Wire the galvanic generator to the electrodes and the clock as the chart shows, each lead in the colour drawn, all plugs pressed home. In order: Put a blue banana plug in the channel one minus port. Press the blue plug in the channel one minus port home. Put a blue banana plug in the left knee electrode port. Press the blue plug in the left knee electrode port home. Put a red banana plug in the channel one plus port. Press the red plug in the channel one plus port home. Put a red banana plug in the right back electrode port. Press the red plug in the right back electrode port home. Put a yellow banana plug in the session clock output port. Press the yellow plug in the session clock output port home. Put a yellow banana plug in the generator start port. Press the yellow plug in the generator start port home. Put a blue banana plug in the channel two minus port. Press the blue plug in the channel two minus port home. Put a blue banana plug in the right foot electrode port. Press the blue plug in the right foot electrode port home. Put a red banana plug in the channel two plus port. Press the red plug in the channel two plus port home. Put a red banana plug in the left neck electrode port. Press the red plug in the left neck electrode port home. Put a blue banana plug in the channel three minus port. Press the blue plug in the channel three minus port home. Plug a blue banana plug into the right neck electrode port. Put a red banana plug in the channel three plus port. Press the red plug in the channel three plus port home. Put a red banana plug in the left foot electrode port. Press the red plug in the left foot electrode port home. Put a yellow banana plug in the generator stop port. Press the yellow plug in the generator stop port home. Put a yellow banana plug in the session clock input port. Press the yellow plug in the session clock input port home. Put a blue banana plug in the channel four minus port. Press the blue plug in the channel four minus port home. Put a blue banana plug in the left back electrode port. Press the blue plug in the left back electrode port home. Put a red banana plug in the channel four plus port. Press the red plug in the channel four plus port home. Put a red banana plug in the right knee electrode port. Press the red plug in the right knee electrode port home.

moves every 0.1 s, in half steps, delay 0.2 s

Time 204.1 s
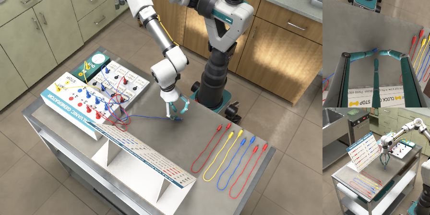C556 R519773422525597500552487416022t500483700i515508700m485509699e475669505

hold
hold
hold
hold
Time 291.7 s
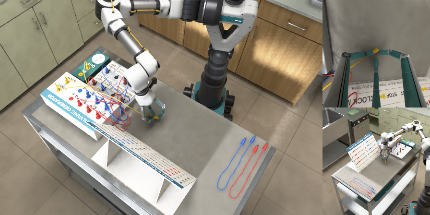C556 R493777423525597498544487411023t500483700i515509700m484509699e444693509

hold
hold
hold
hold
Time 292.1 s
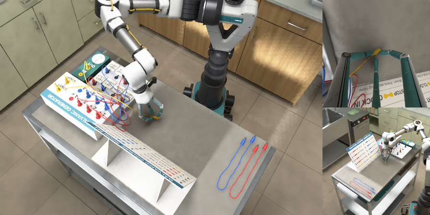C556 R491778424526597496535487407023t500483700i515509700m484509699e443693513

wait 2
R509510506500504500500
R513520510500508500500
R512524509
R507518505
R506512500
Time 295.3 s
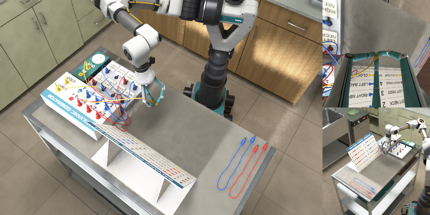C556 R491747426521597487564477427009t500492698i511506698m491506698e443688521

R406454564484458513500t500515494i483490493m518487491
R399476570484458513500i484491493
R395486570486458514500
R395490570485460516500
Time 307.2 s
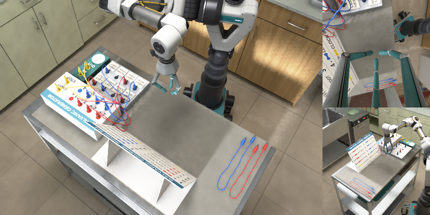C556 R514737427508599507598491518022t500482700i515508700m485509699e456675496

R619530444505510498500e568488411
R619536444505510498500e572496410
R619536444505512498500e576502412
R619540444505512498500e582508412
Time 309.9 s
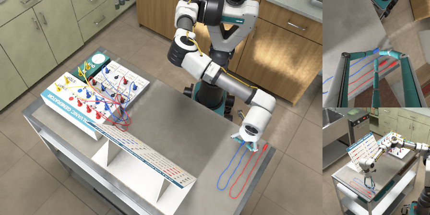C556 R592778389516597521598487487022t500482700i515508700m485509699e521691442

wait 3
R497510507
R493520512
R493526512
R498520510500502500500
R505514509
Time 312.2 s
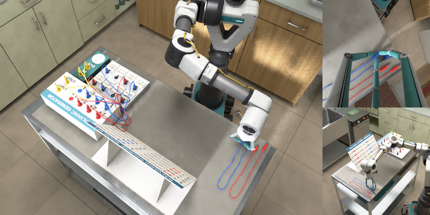C556 R592783392516596521598487486015t500488700i514508699m489507699e518693442

R499462504497498501500t500511496i487492495m514492494e500478504
R489436506495498502500i487492495m515491494e487462512
R473418513492496503500t500512495i485491494m516491493e470446520
R446412522492496503500t500512495i483490493m517490493e447440531
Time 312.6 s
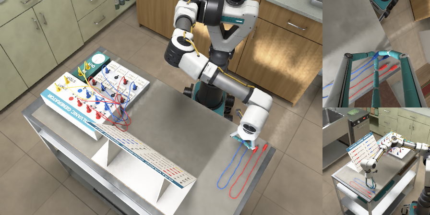C556 R592779392516597520598487487013t500490699i513508699m490506699e518692443

R420412528490496504500t500513496i481490493m518489493
R402422536490494504500t500514495i480489491m519488492
R390432538490494504500i479488491m520487491e402452558
R386440538490494504500
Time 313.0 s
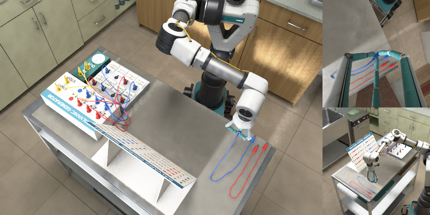C556 R581765395513598515599488490011t500491698i513508699m491506699e509681448

R385444540490494504500
R385444540490494504500e405474572
R384446542489494506500e410478576
R385446540491494507500e414482580
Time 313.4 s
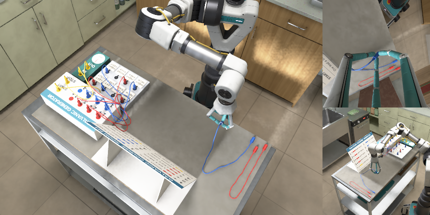C556 R561754402511599508599490494011t500491698i513508699m491506699e491673459

R385446540491494507500t500515495i478488490e418488581
R385446540491494505500e421494585
R384446542489494506500e424498588
R382450541489494506500e425508591
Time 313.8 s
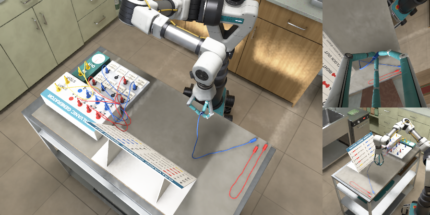C556 R537744409507600501600493499011t500491698i513508699m491506699e472669478

R380456541491494507500e430514590
R380464543491494507500e434522590
R378470542491494507500e437528593
R377478544491494507500e439538594
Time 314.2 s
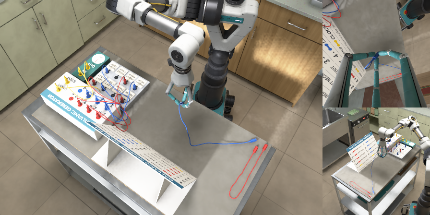C556 R518737415505600495600495503011t500491698i513508699m491506699e462670490

R375484543491494507500e443544594
R375490543489494506500e449550591
R375494545488494508500
R375498545488494508500
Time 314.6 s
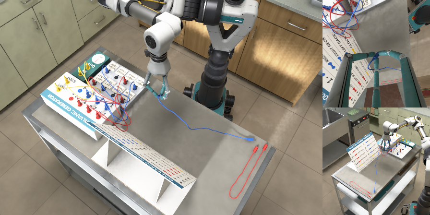C556 R496734422502599489600499506011t500491698i513508699m491506699e451675506

R375498545490494509500
R375498543491494507500t500514495i477487489
R375498543491496507500e478558582
R375498543491496507500
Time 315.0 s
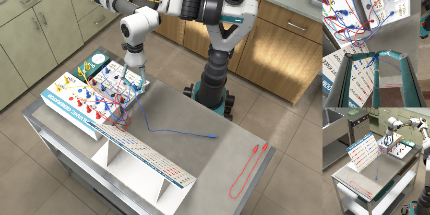C556 R470734430498598481599504511011t500491698i513508699m491506699e442688526

R375496543490494509500
R375498543490494509500
R375498543490494509500
R375498545490496509500
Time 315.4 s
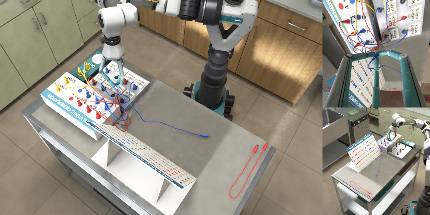C556 R447733436495597475599508514011t500491698i513508699m491506699e440698539

R375498545490496509500
R375508543490496509500
R378520542490494509500
R395546538490494509500
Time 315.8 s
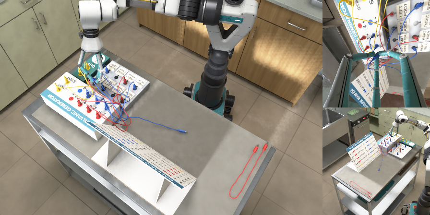C556 R427734443492595470598513516011t500491698i513508699m491506699e439705546

R414572532491496507500
R447586520i475486488m521487491
R474582511t500513496i477487489m520488492e507536531
R494554504
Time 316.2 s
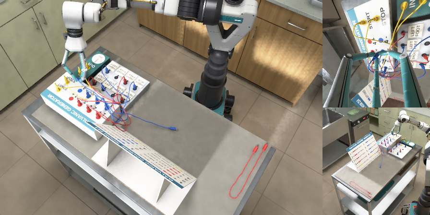C556 R408745449490593464597517518011t500491698i513508699m491506699e441714556

hold
Rt500516494i480488491m521487491
hold
hold
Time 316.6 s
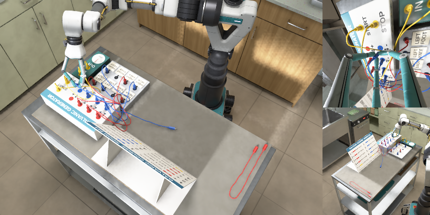C556 R406752449489593464597518518011t500490699i513507699m491506699e441717558

hold
hold
hold
R502496501
hold
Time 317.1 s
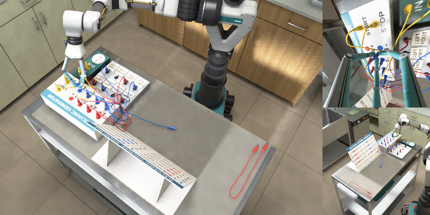C556 R406752449489593464597518518011t500491698i513507699m491506699e441717558

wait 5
R502500505488500504500
R503504510477498508500e518546548
R503508514468498511500e524562563
R503506514466498510500t500517493i478487490m522486490e530568566
R504510512468498511500t500516494i479488491m521487491e533568563
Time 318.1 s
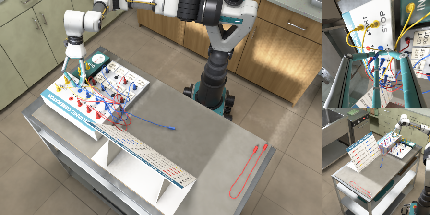C556 R406753449488590459596521517011t500491698i513507699m491506699e442720561

R504510512470498512500
R503508508477498508500
R504508506
R504508501496500500500
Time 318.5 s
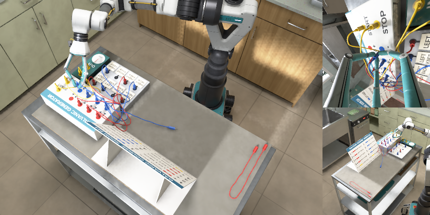C556 R406754450482578440594532513011t500491698i513508699m491507699e449733574

R502508501
R501506503
R502506501
R502510501
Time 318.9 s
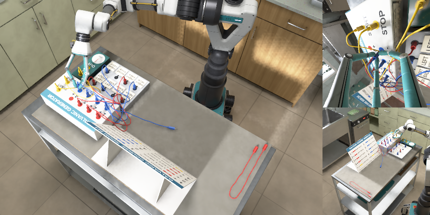C556 R406755450482576438594533512011t500491698i513508699m491507699e450735575

R504514501
R503512503
Rt500518493i477486489m523485489
Rt500520492i474485488m526484487
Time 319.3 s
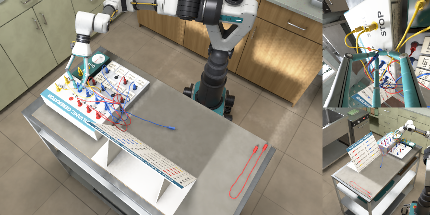C556 R406757450481576437594533512010t500491698i512507699m491506699e450735576

Rt500522491i471484486m529482485
hold
hold
R503510499
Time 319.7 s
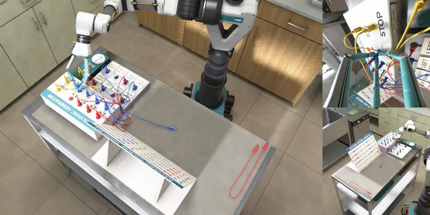C556 R406758450481576437594533512009t500492698i512507699m491506699e450735576

R503518499
R503520499
Ri473484486m529483485
R502504501t500515494i480488491m521488490
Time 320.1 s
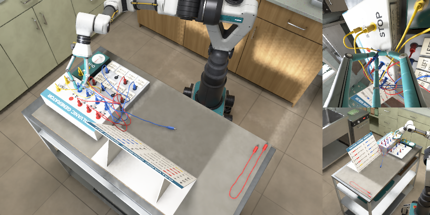C556 R406759450481576438594533512009t500491698i511507698m491506699e450735576

R502494501t500502499i493496498m507497497
R502490501t500493501i503502501m496503500
R503490499503500499500t500492501i504502501m494504501e496502490
R501486496515500495500t500492501i505503501m494504501
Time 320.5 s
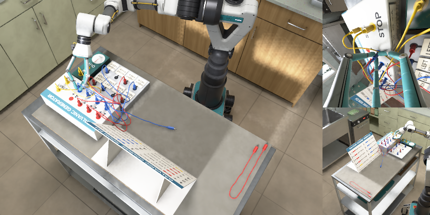C556 R406759450481576438594533512011t500489698i511507698m490505699e450735577

R502482494530500490500t500497501m497502501
R502476490541500488500i503502501
R502472490546500488500t500501500i500500501m501499500
R502468490546500488500
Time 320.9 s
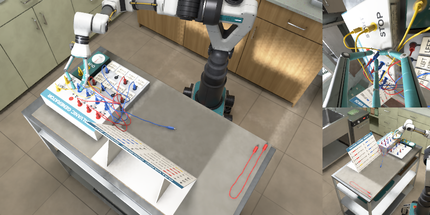C556 R405758450484581444595529514024t500481699i515509699m484509699e448731572

R500468489546500486500i499499500
R502474490546500486500
R502484490544500487500
R502492494531500493500
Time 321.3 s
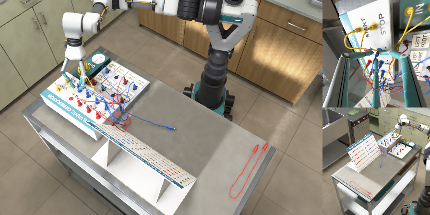C556 R405754450492595471597515521023t500482700i515509700m485509700e440712552

hold
R503496503
hold
hold
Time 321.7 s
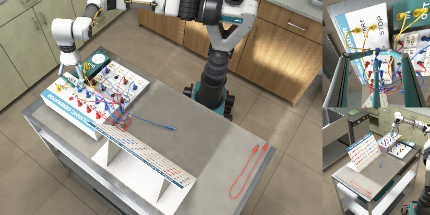C556 R406753450496599487597506523022t500482700i515509700m485508700e439706543

hold
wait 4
Rt500503500i497498500m503499500
Rt500505500i495498500m504498500
R501498503t500502499i497499499m502499499
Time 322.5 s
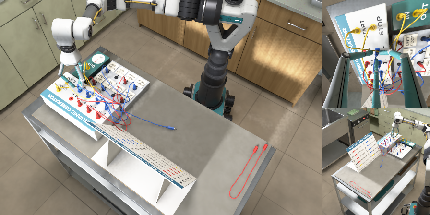C556 R406753450496599487597507523022t500482700i515509700m485508700e439706543

Rt500506498i492496497m508495497
Rt500504500i497498500m503498500
Rt500502501
Rt500502501i499499501m501499501
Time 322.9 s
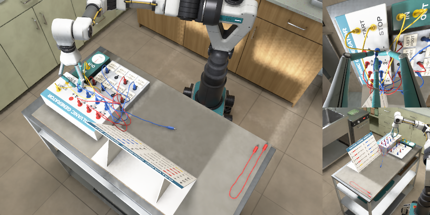C556 R406753450496599487597507523012t500487698i510506699m490506698e439706543

R504498501t500504500i496498500m503498500
Ri496498500m504498500
Rt500499500i500499500m500499500
Rt500505498i494496497m506496497
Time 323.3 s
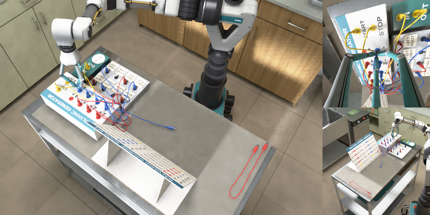C556 R406753450496599487597507523005t500491699i507504699m492505699e439706543

Rt500508497i490494496m510494496
R504500501
R504510501
R502522501
